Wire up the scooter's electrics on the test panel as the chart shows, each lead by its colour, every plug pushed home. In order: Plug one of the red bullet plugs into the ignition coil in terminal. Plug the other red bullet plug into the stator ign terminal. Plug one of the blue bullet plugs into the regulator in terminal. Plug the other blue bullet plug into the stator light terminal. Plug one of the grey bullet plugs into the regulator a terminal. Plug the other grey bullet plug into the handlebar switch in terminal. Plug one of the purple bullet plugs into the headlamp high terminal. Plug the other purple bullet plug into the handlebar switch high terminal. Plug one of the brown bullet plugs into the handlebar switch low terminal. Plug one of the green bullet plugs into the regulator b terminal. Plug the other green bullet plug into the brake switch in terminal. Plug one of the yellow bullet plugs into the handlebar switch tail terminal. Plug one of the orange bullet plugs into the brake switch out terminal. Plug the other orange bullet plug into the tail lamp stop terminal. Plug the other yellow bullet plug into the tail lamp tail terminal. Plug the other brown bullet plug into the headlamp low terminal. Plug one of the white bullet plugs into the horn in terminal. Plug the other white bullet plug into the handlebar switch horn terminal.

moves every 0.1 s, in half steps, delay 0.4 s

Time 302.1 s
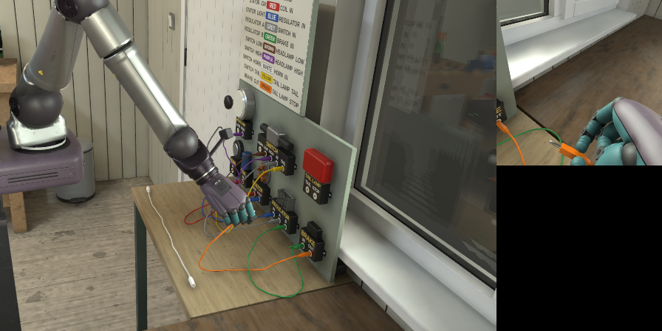C523 R511636500534590528562501421000t518535606i519555608m507545563r490543556l478542551e423519502

R575508542500526502500t500508496i502491494
R560514532500518502500t500509495i502490493
R540510520t500506497i501493495r499500499
R521504510t500504498i501494496
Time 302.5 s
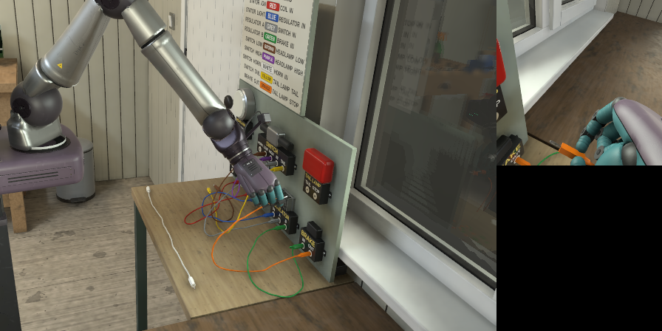C523 R527630509539589521546501411000t518535606i519555609m507545563r490543556l478542551e431519518

hold
hold
hold
hold
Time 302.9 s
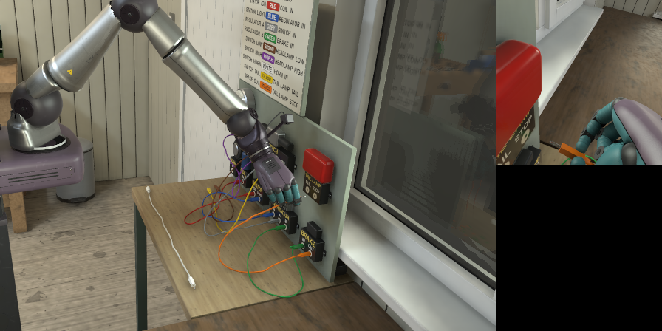C523 R537632514540590517537501407000t518535606i519555609m507545563r490543556l478542550e439526522

R507502505498496498500
R515504508498494498500
R521504512498492498500
R523502512
R519498510
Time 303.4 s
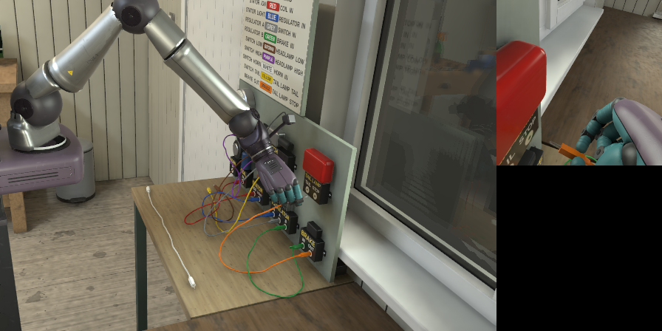C523 R537632514540590517537501407000t517535606i519555608m507545563r489543556l478542550e440526522

R515498506
R511498505
R506498503
R504496504
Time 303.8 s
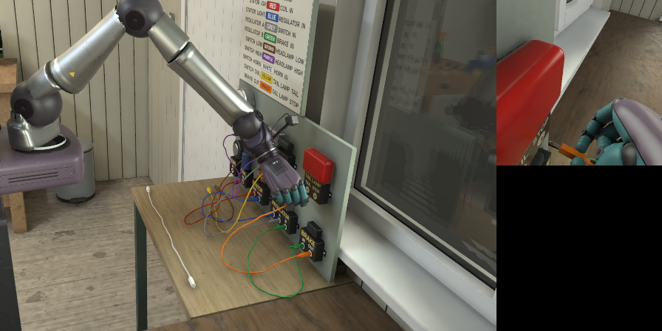C523 R541633516540590518540500409000t517535606i519555608m507545563r489543556l478542550e442528522

R502494502
R500492502t500505498i501493496
R500490502i501494496
R500490502t501506498i502493495
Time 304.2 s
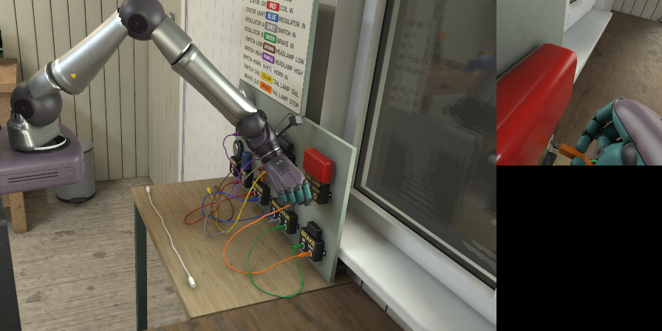C523 R543633517540590518541500409000t517535606i519555608m507545563r489543556l478542550e443530522

R500490500t501507497i502492494
Rt501508496i502491494
Rt501510495i501490493
Rt502511495i502489493
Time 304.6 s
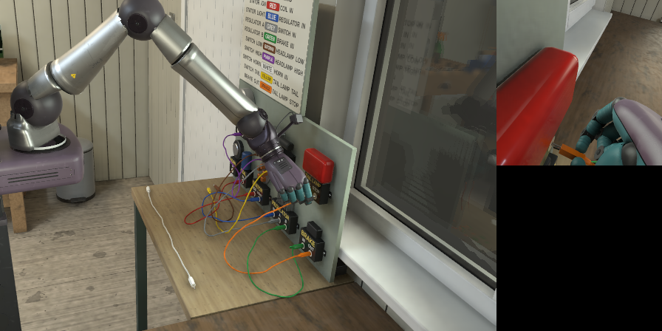C523 R543632517540590518540500409000t517535606i519555608m507545563r489543556l478542550e443530522

Rt502512494
hold
hold
R500496502t503517490i504484488r500500501l501500501
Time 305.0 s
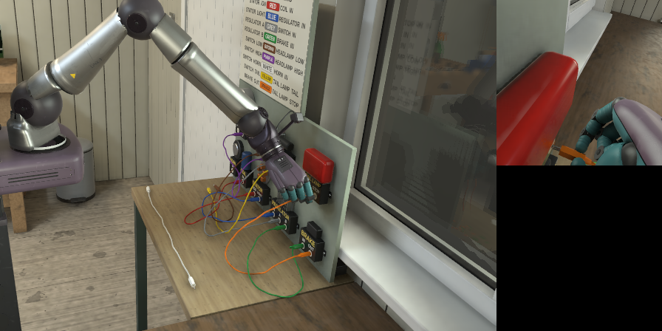C523 R544632517540590518541500409000t516534607i519555608m507545563r489543556l478542550e443529522

R500496504t504521487i505480485
R503496506
R505496508t504522486r500500499
R509496509i505480484
R511496511
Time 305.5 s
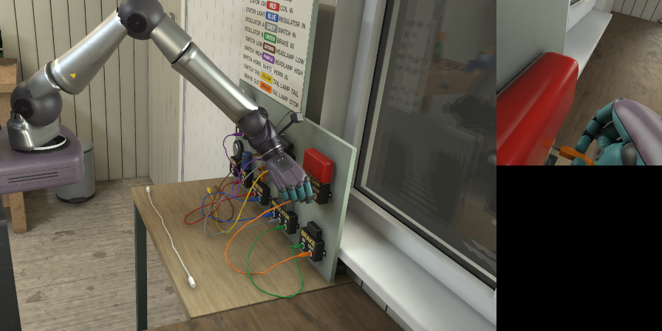C523 R544632517540590518541500409000t516535607i519555608m507545563r489543556l478542551e443529522

R511496511
R511494513
R514494515
R516494516
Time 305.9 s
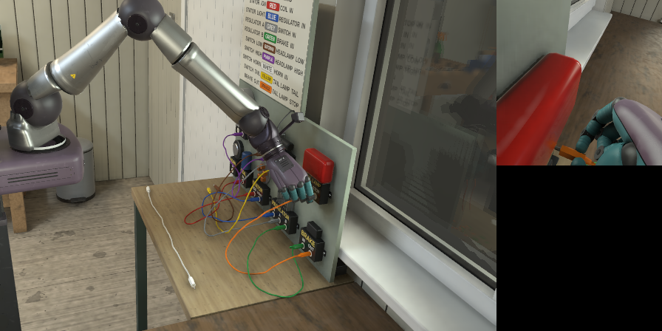C523 R544632517540590517540500408000t516535607i519555608m507545563r490543556l478542551e443530522

R516496516
R518496518
hold
hold
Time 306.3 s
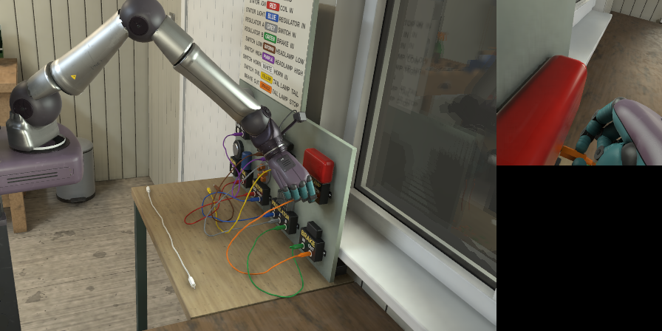C523 R545631518540590517540500408000t515535607i519555608m507545563r490543556l478542551e444531522

R508496515500498498500
hold
hold
hold
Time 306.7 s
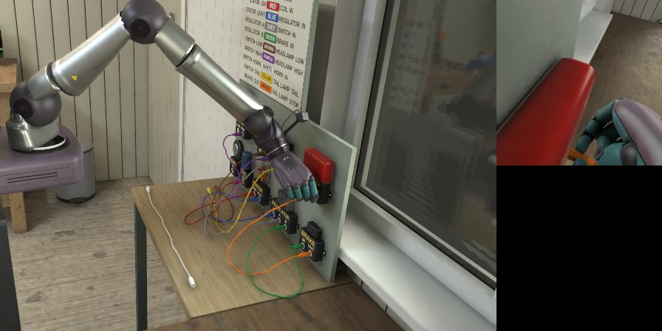C523 R547631518540590517540500408000t514535607i519555608m507545563r490543556l478542551e444532522

R501496506t505518488i504483488
R496498500500500500500t504513493i503488493
R494500499t501504498i501495498
Rt500499500i500501500
R494500501t500497500i500503500
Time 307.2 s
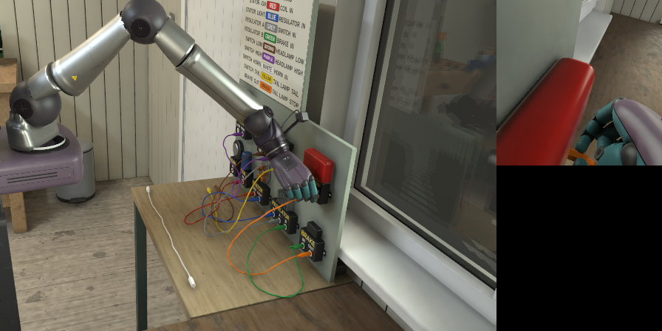C523 R547631518540590517540499408000t514535607i519555608m507545563r490543556l478542551e445532522

Rt500494500i500505499
Rt502493501i499508499m500499505r500498504l501498502
Rt502498500m500499506r500499504l500499503
Rt502501500i499503500m500500506r500498507l501498506
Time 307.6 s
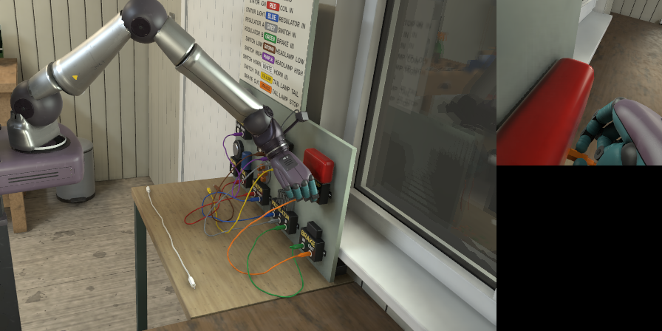C523 R547631518540590517540499408000t514535607i518556609m507545563r490543556l478542551e444531522

Rt502502499i500499500m499500506
Ri500499500m499499505r500501503l500500503
R496496498i500499500m500500502r500500502l500500502
R492492497m500500502r500500502l500500502
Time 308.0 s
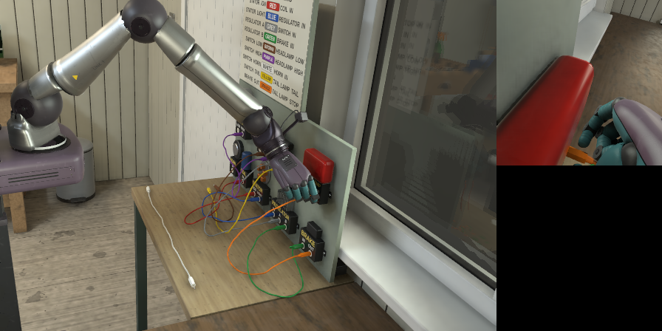C523 R546632518540590517540499408010t516529607i518564608m507544567r490541559l478540553e444531522

R485484496t500499500i500501500
R471476491
R453470489
R427476492500492500500
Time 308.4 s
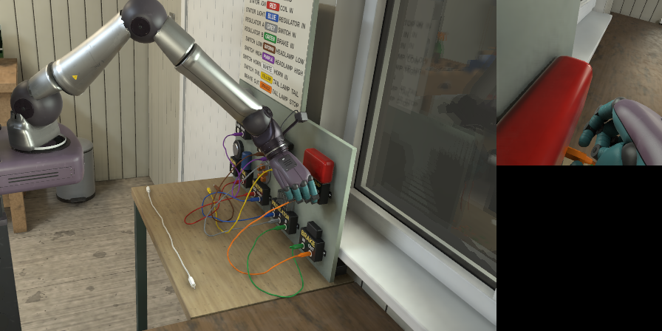C523 R546632518540590517540499408008t517531606i518563608m506543573r490541564l478540558e444531522

R401486498500484498500
R380500507498474498500
R367512516498470498500
R362520525498466500500
